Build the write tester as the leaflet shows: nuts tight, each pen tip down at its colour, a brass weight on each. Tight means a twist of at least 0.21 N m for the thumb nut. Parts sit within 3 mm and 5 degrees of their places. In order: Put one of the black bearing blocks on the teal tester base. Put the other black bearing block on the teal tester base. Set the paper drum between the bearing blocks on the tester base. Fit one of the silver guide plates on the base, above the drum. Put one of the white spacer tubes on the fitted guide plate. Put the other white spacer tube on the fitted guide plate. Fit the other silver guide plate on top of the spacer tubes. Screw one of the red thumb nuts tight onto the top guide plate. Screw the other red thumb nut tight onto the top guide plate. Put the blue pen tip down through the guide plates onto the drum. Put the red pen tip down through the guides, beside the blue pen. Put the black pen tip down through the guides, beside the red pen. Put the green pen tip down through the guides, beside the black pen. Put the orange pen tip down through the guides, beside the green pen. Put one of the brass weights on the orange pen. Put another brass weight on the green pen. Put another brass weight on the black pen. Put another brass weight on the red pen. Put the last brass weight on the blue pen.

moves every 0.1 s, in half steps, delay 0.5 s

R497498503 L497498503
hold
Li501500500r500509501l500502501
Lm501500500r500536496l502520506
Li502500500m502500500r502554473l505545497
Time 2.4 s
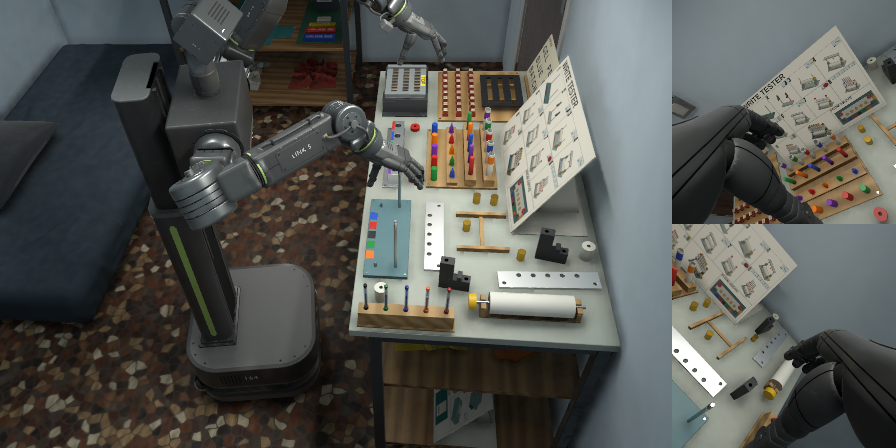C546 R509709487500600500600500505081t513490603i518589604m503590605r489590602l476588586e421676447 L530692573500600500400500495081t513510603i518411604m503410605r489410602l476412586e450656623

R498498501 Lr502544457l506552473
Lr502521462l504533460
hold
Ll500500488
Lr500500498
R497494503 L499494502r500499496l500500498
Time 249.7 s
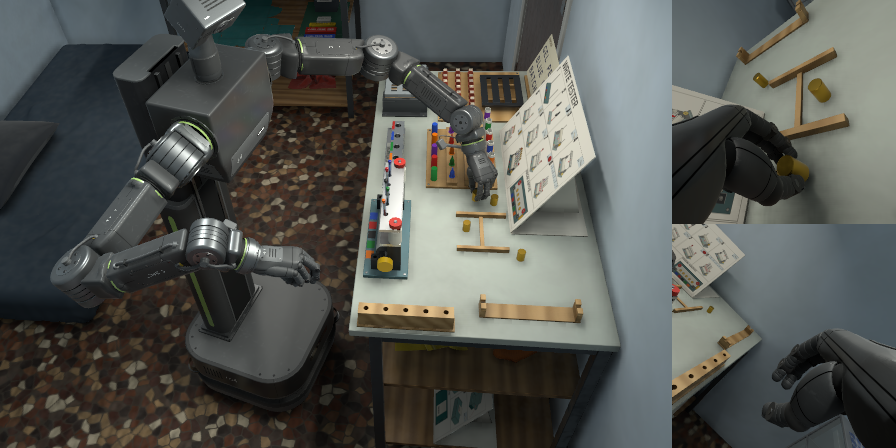C546 R462718432534594501594466504021t513522605i520556605m506557605r492534555l482532550e357713436 L567780549500600500460500592014t513474605i519447605m506448606r492466550l482466546e505715616

L410416438498474501500r500499499
L409416436498472501500
L409418436499470502500
L409418436501470502500e500442456
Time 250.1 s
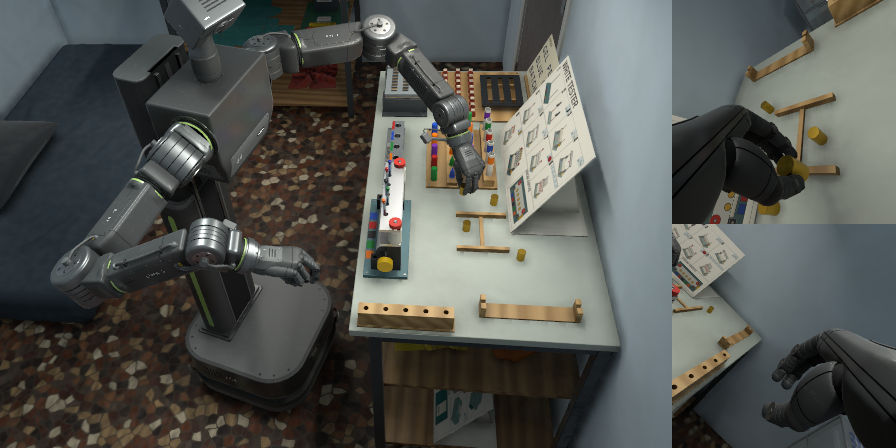C546 R462718432534594501594466504021t513522605i520556605m506557605r492534555l482532550e357713436 L556766540501600500453500588014t513474605i519447605m506448606r492466548l482465544e506702621

L409418436500470500500e499440444
L409418436500472500500e497440437
L409420436498474501500e493442431
L408422436498478501500
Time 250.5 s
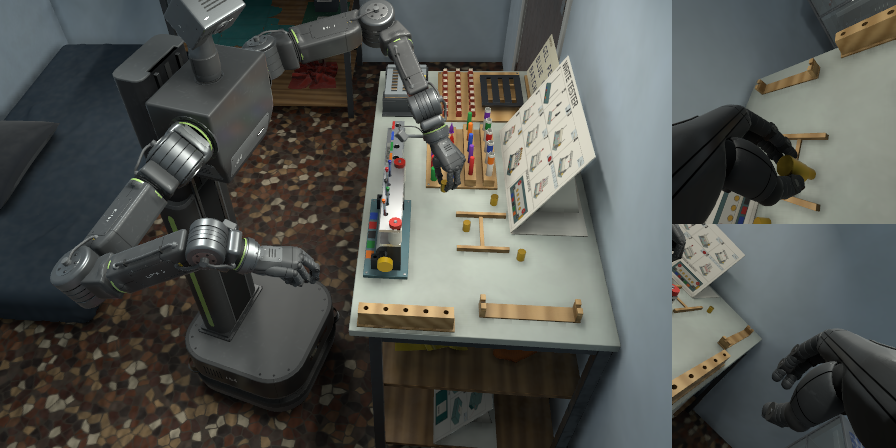C546 R462718432534594501594466504021t513522605i520556605m506557605r492534555l482532550e357713436 L541752530501600500441500581014t513474605i519447605m506448606r492465547l482465543e506691619

L407424435500482500500
L410432438500486500500
L418446444500490500500
L436468458500492500500
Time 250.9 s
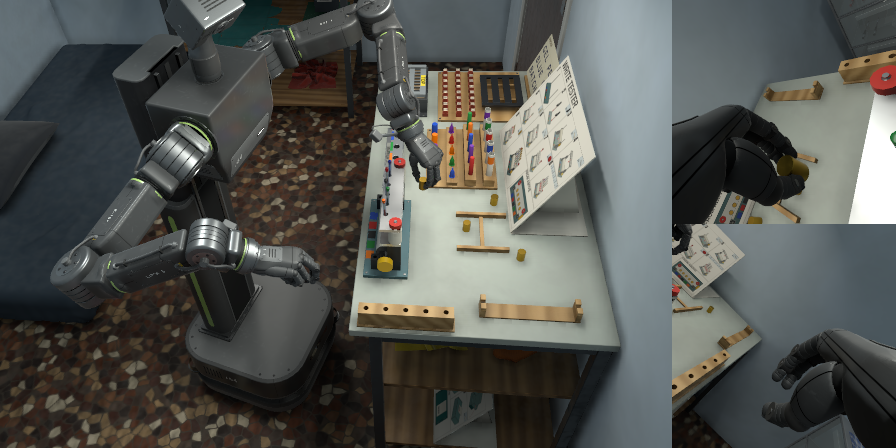C546 R462718432534594501594466504021t513522605i519556605m506557605r492534555l482532550e357713436 L526739519501600501428500570014t513474605i520447605m506448606r492465547l482465543e506682611

L458494474
L478508487
L491510496499500502500e499500490
L496506501
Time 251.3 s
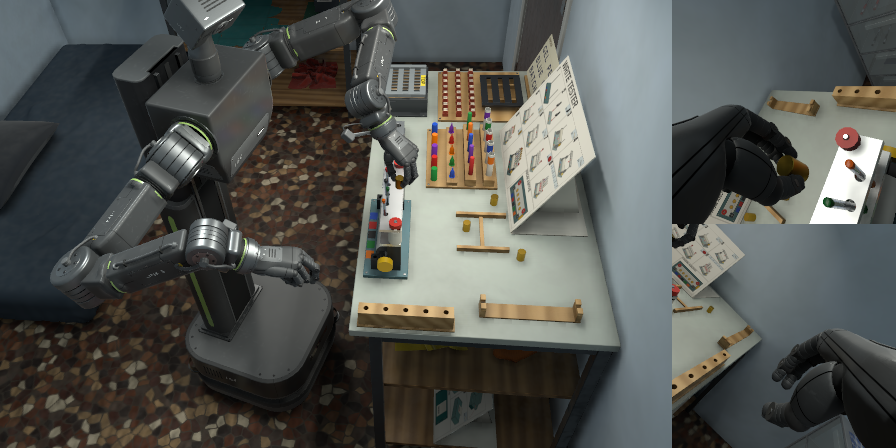C546 R462718432534594501594466504021t513522605i520556605m506557605r492534555l482532550e357713436 L512727508501600500422500562014t513474605i520447605m506448606r492465547l482465543e504673599

hold
hold
hold
L497508503499500498500
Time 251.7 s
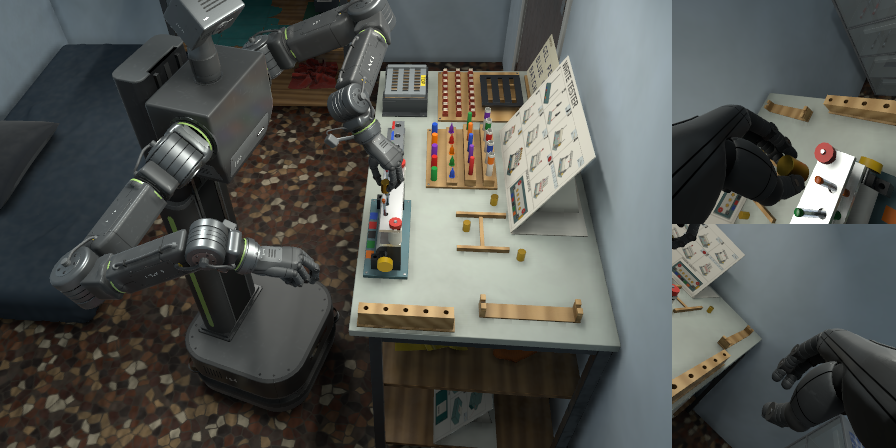C546 R462718432534594501594466504021t513522605i520556605m506557605r492534555l482532550e357713436 L505726503501600501420500560014t513474605i520447605m506448606r492465547l482465543e502670591

L495518504
L492526502499500496500
L492528502
L495528504
L497524503
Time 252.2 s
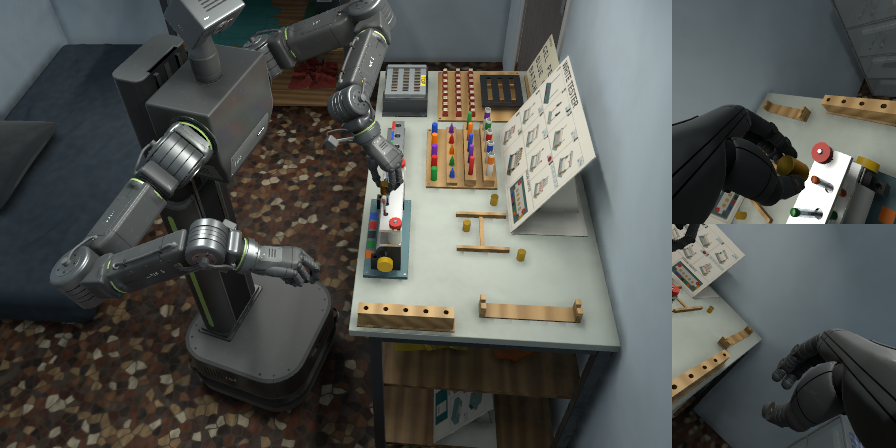C546 R462718432534594501594466504021t513522605i520556605m506557605r492534555l482532550e357713436 L504727503500600500420500560014t513474605i520447605m506448606r492465547l482465543e502670591

L505516505
L512510507
L512506507
hold
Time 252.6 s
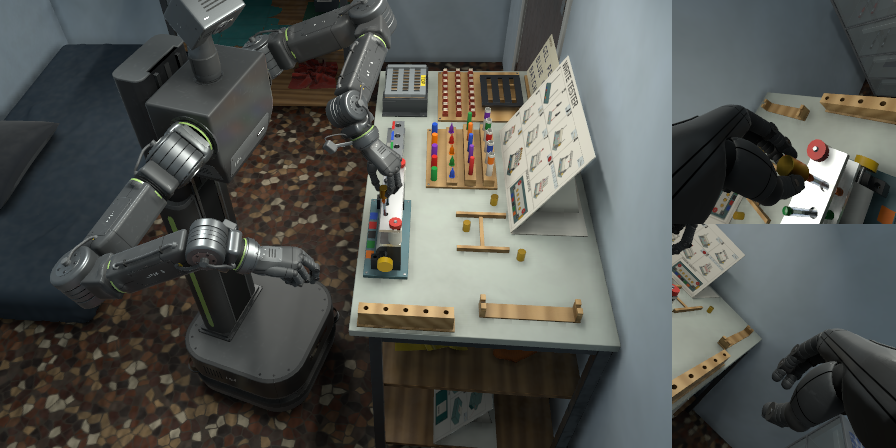C546 R462718432534594501594466504021t513522605i520556605m506557605r492534555l482532550e357713436 L504730503502600500420501560014t513474605i520447605m506448606r492465547l482465543e502671590

L497502505
L489502505
L488502503
L492504502
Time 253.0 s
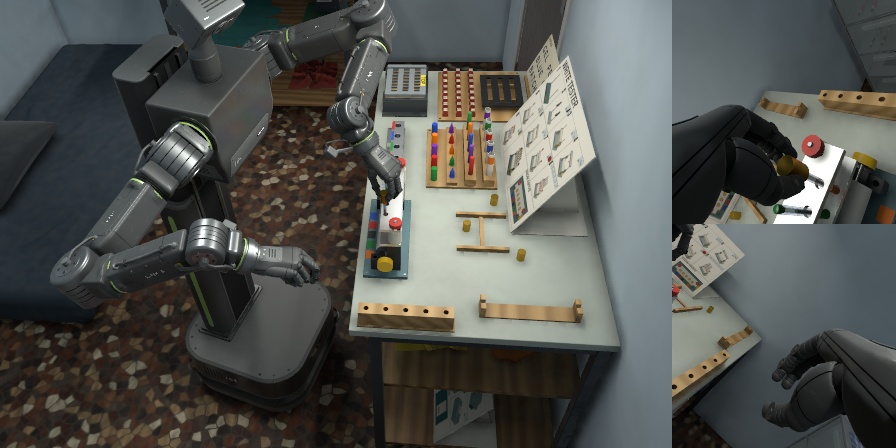C546 R462718432534594501594466504021t513522605i519556605m506557605r492534555l482532550e357713436 L504734503502600500420501560014t513474605i520447605m506448606r492465547l482465543e503673590

L500504500
L506504498
L506504498
L504506499
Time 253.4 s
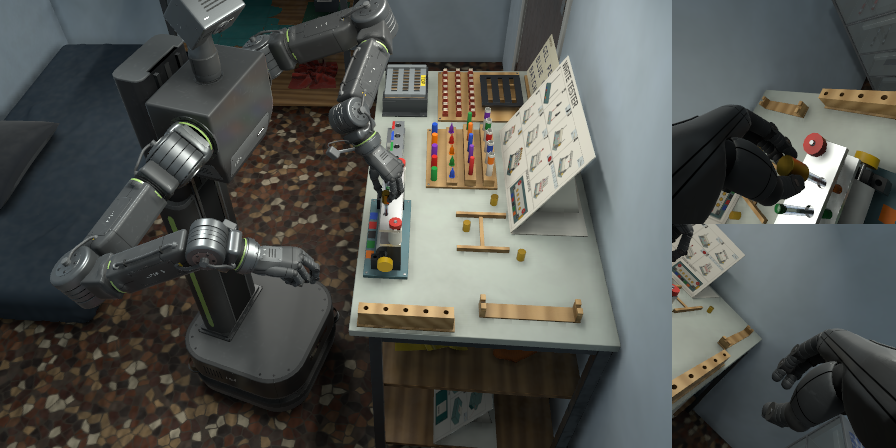C546 R462718432534594501594466504021t513522605i520556605m506557605r492534555l482532550e357713436 L505734504502600500420501560014t513474605i520447605m506448606r492465547l482465543e503674591

L499506502
L497506505
L497504505
L499504504t500493499i500503499m499504499
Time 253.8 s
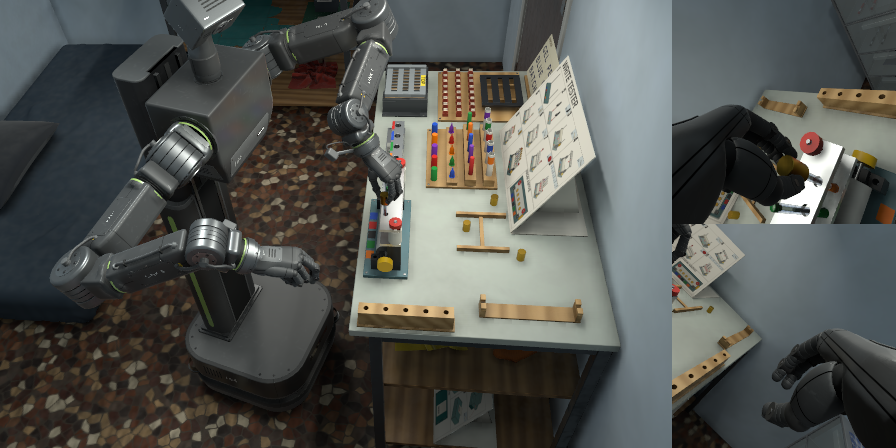C546 R462718432534594501594466504021t513522605i520556605m506557605r492534555l482532550e357713436 L504735503502600500420501560014t513474605i520447605m506448606r492465547l482465543e503674590

L499504502t500498500i500501500m500501500
Lt500501500i500499500m500499500
Li500498500
L499498502t500502500i500498500m500498500
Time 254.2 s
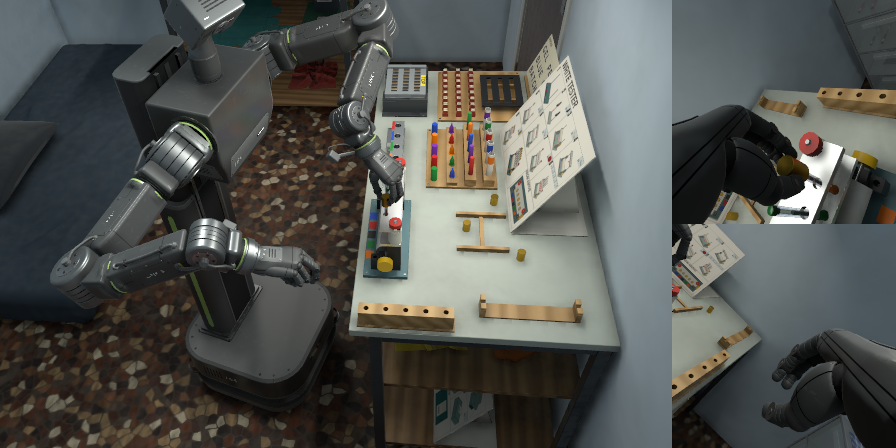C546 R462718432534594501594466504021t513522605i519556605m506557605r492534555l482532550e357713436 L505737503502600500420501560014t513474605i520447605m506448606r492465547l482465543e504675590

L499492502t500502500i500497500m500497500e495490497
L499488502t500506500i500495500m500493500r500500501l500500501
L499488502i500494500m500493500l500501503
Li500496500r500501505
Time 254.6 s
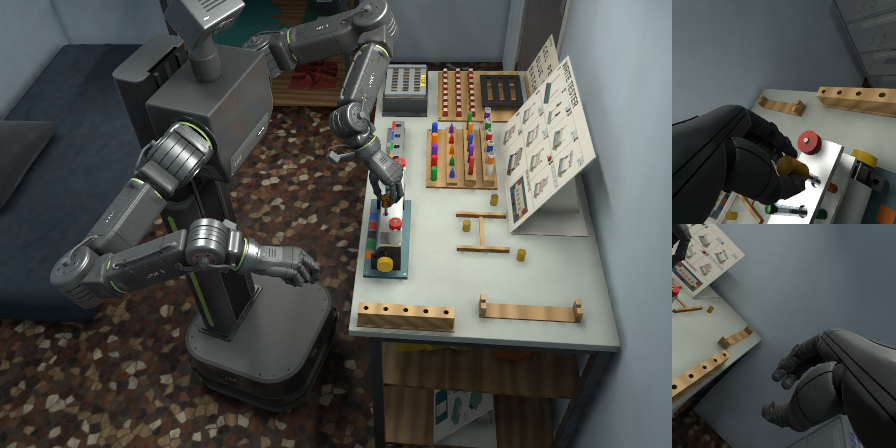C546 R462718432534594501594466504021t513522605i520556605m506557605r492534555l482532550e357713436 L505737503502600500420501560016t513475605i520447606m505448606r492465547l482465543e504676590

Lm500498500r500501504l501502503
Ll501501503
Lm500500499r500500502l501501502
hold
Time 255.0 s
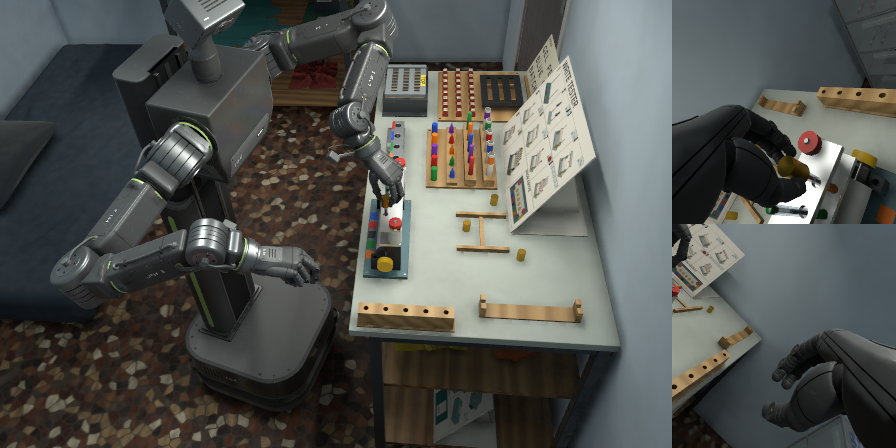C546 R462718432534594501594466504021t513522605i520556605m506557605r492534555l482532550e357713436 L505737503502600500420501560022t513478605i520443606m505444606r492465548l482465543e503675590

L499486504t500499500i500501500m500501500r500500502l500500502
L500464506m500501500
L511454516r499500502
L526458532i500501500
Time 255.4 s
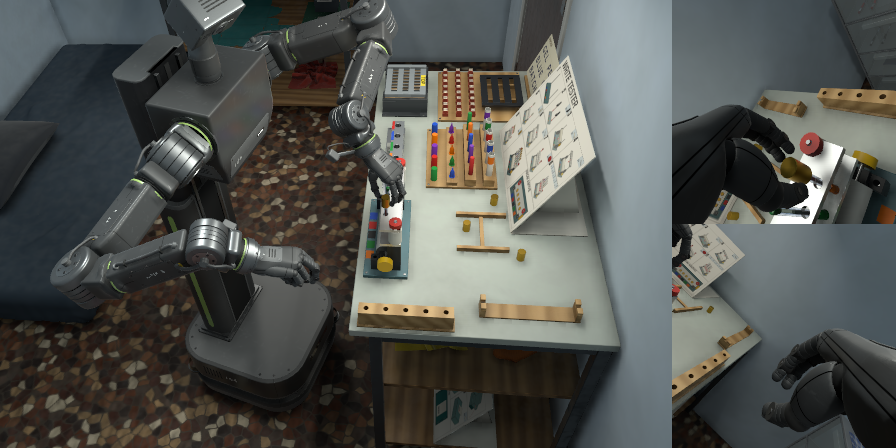C546 R462718432534594501594466504021t513522605i520556605m506557605r492534555l482532550e357713435 L505736503502600500420501560030t513482605i520439606m505439606r492466552l482467548e503674590

L544480554
L563506576e507512579
L575530591t500503500i500496500m500497500
L581546596
L581556598i500497500
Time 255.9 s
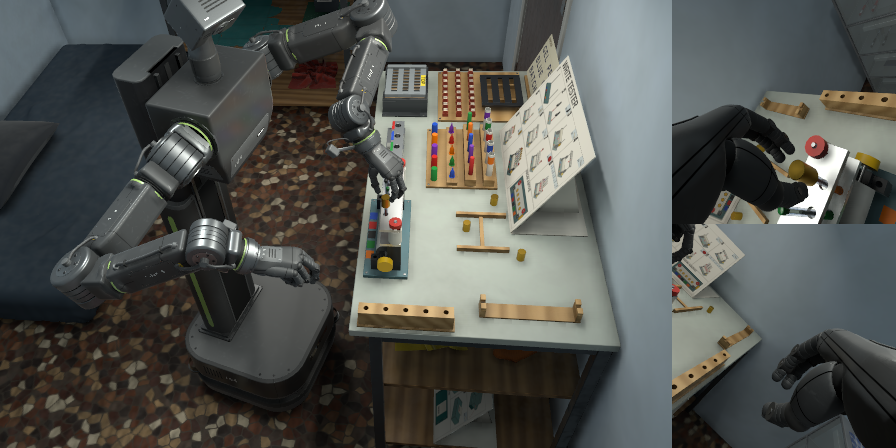C546 R462718432534594501594466504021t513522605i520556605m506557605r492534555l482532550e357713436 L505732504502600500420501560029t513481605i520440606m505440605r492466554l482467550e503672591

L581562596e499544585
L581566596e495542578
L581568596
L581568596
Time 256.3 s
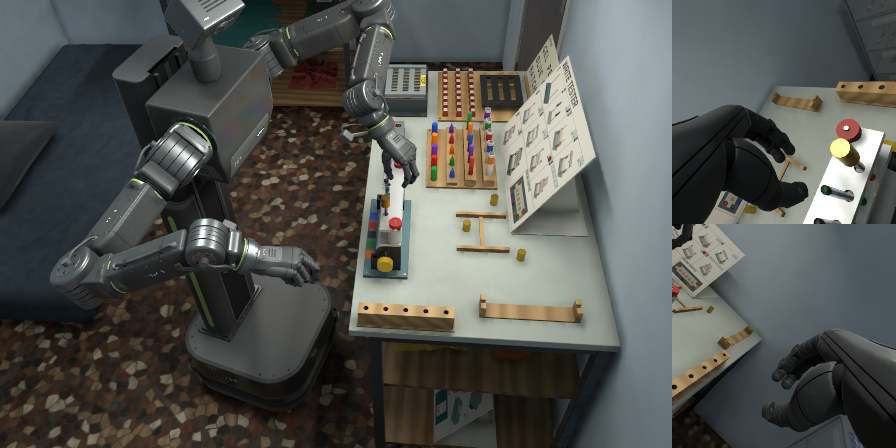C546 R462718432534594501594466504021t513522605i520556605m506557605r492534555l482532550e357713436 L514731514502600500420502560029t513482605i520440606m505440605r491466555l482467550e504674603

L581568596
L581568596
L578568594e487534543
L572562586
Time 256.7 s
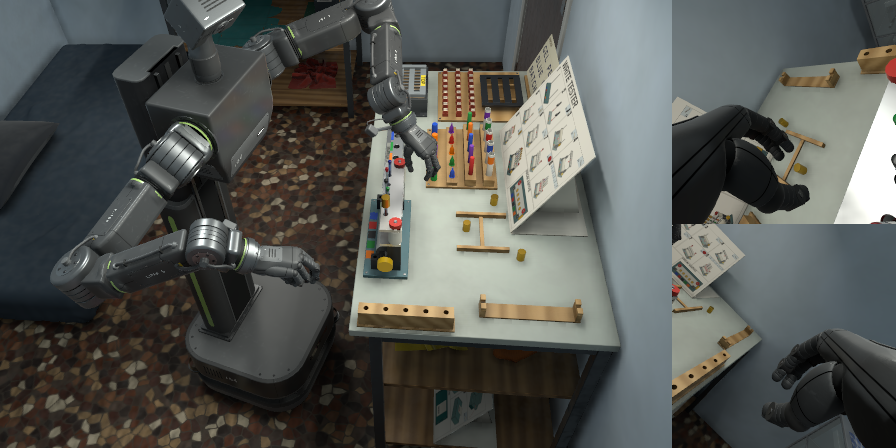C546 R462718432534594501594466504021t513522605i520556605m506557605r492534555l482532550e357713436 L528741529502600500420501560034t513484605i520437606m505437605r491466555l482467550e504681618

L557550571
L541534549
L522518527
hold
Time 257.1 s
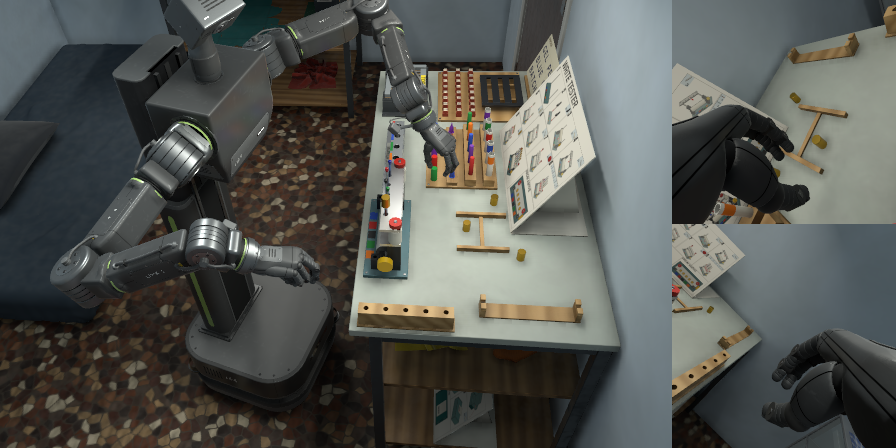C546 R462718432534594501594466504021t513522605i520556605m506557605r492534555l482532550e357713436 L542752544501600500420501560034t513484605i520437606m505437605r491466555l482467550e502688629

hold
L499498502
hold
B500501499
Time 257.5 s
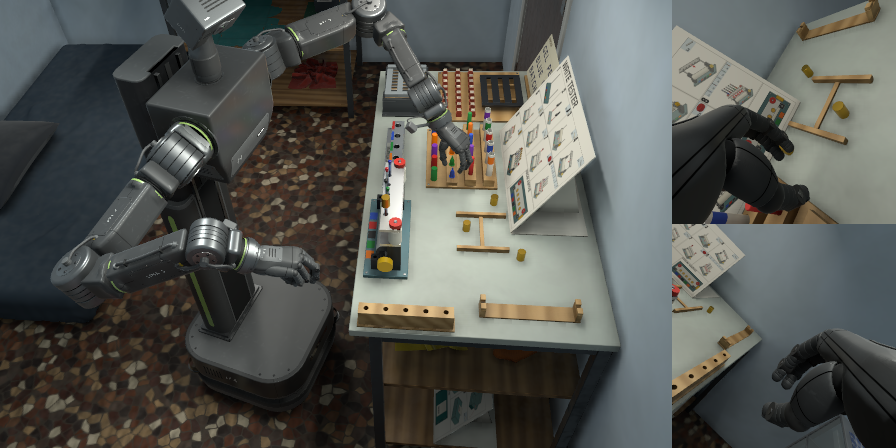C546 R462718432534594501594466504021t513522605i520556605m506557605r492534555l482532550e357713436 L552761556501600500420501560034t513484605i520437606m505437605r491466555l482467550e500693634

B498506492
B496517480
B494530465
B492542452
B490551441
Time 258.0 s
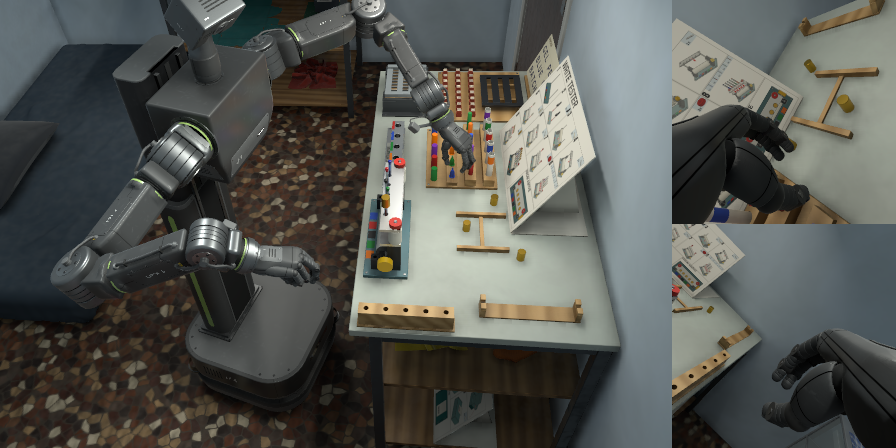C546 R462718432534594501594466504021t513522605i520556605m506557605r492534555l482532550e357713436 L553762558502600500420501560034t513484605i520437606m505437605r491466555l482467550e500693634

B489557433
B489560429
B489561428
B489560430
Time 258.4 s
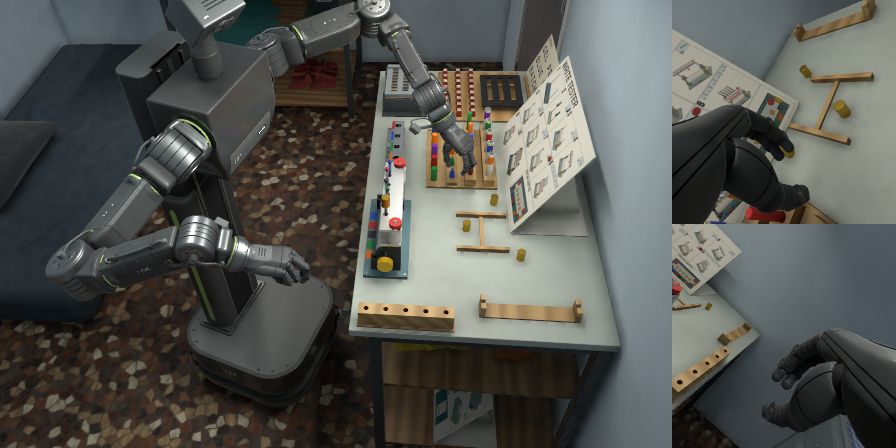C546 R456718434534594500594466499021t513522605i520556605m506557605r492534555l482532550e351713445 L554762554502600500424501564034t513484605i520437606m505437605r491466555l482467550e506693635

B489556435
B490548443
B492539454
B494528467
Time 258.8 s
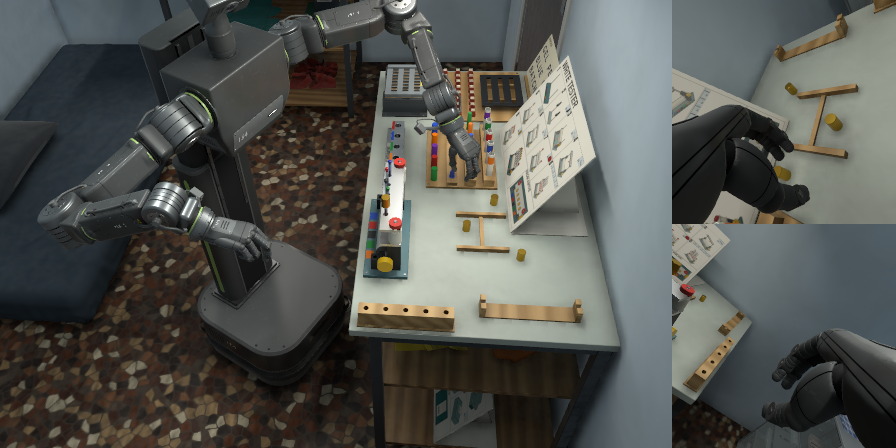C546 R437717450533594493592466481021t513522605i519556605m506557605r492534555l482532550e336713479 L556762549502600499437502578034t513484605i520437606m505437605r491466555l482467550e524693636

B497515481
hold
hold
hold
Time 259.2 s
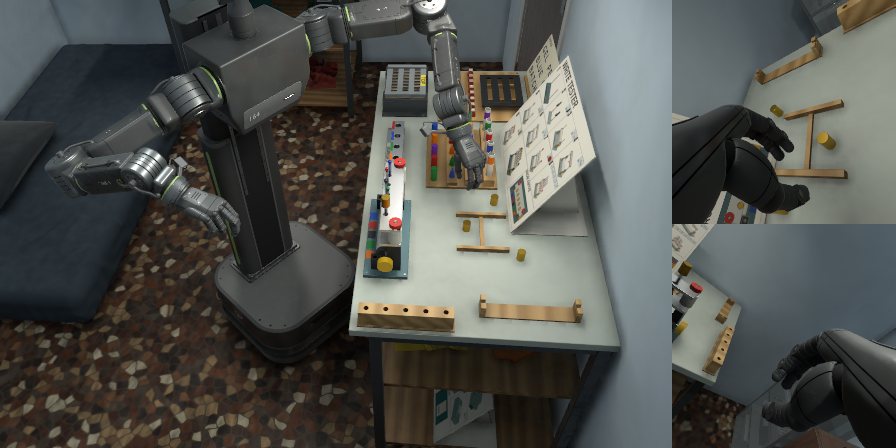C546 R421717468531594486586466463021t513522605i520556605m506557605r492534555l482532550e327713516 L558762541501600499454502589034t513484605i520437606m505437605r491466555l482467550e543693633

hold
hold
hold
hold
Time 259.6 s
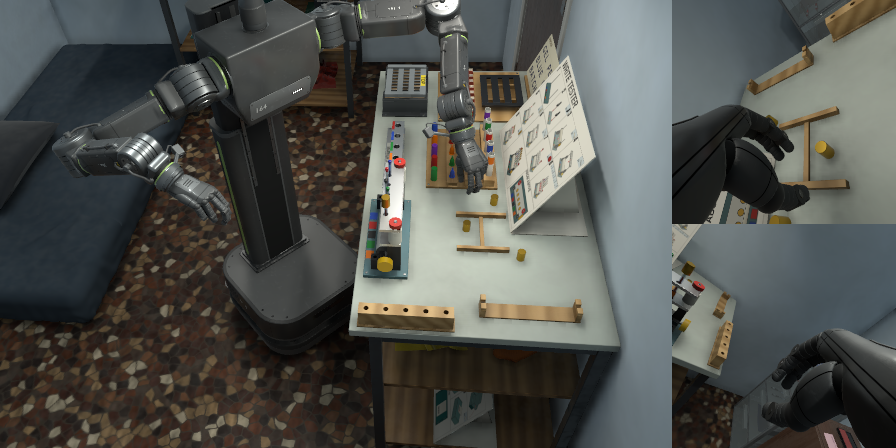C546 R416717474530594484584466457021t513522605i520556605m506557605r492534555l482532550e326713529 L558762538501600499460501592034t513484605i520437606m505437605r491466555l482467550e549693631

hold
L524506512500494500500
L550512523500486500500
L572520534501472502500
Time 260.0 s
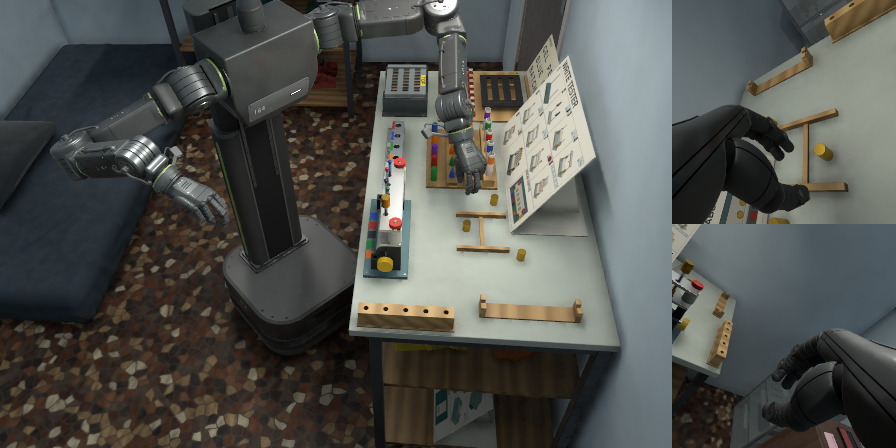C546 R416718474530594484584466457021t513522605i520556605m506557605r492534555l482532550e326713529 L557762538501600499460501592034t513484605i520437606m505437605r491466555l482467550e549693631

L583524537501464502500
L585532538501458502500
L583538537501458502500e501516496
L564546530500466500500
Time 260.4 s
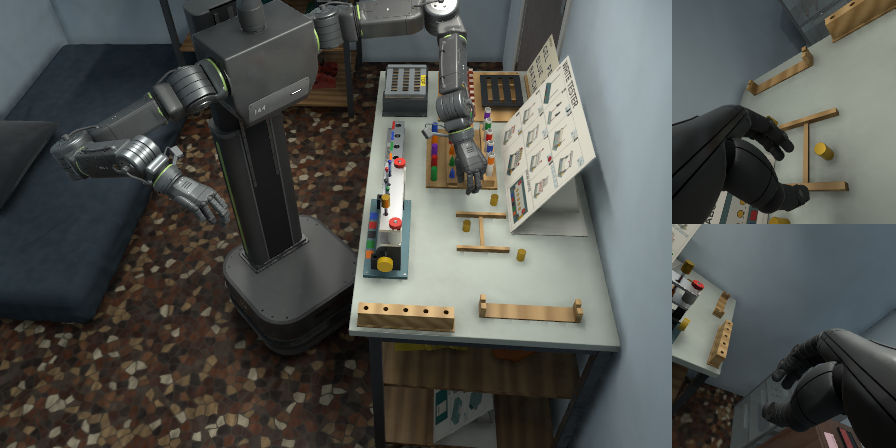C546 R416718474530594484584466457021t513522605i519556605m506557605r492534555l482532550e326713529 L558762538501600499459501591034t513484605i520437606m505437605r491466555l482467550e549693631

L545546521500478500500
L524534512
L510520506
hold
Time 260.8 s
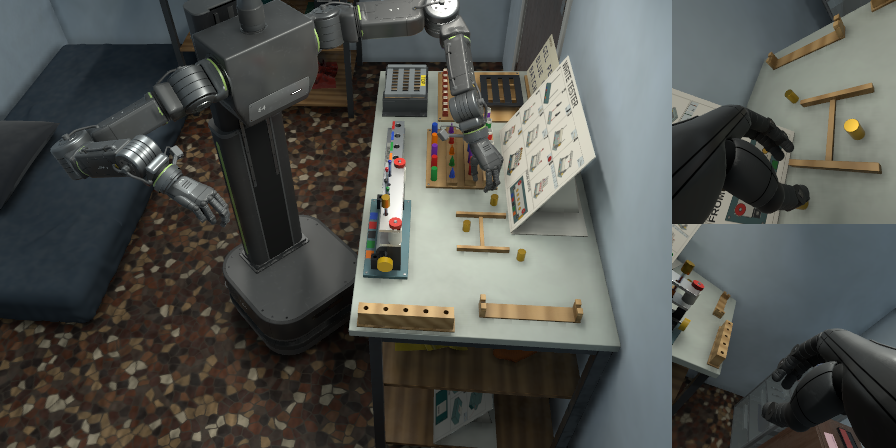C546 R416718474530594484584466457021t513522605i520556605m506557605r492534555l482532550e326713529 L570766543500600500444500583034t513484605i520437606m505437605r491466555l482467550e549696633

hold
hold
hold
hold
